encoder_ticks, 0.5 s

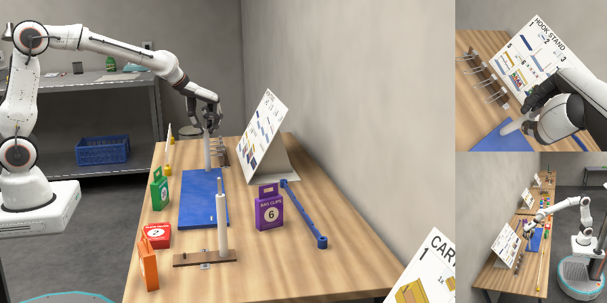R joints -15 9 102 -2 35 -21, 659 194 181, 2 0 -100, 93 36 2, 12, tips 18 50 176, 36 80 178, 11 86 178, -14 59 88, -31 57 80. Torso joints 403. Base. Camera 607 -1439 616, 8 95 -31, 99 -10 -5
1880,2156,3213,2029,2449,1814,12,18,50,176,36,80,178,11,86,178,-14,59,88,-31,57,80,403,0,0,2048

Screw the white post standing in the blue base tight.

1880,2156,3212,2029,2448,1814,0,30,61,173,27,82,176,4,74,176,-14,59,87,-31,58,79,403,0,0,2048
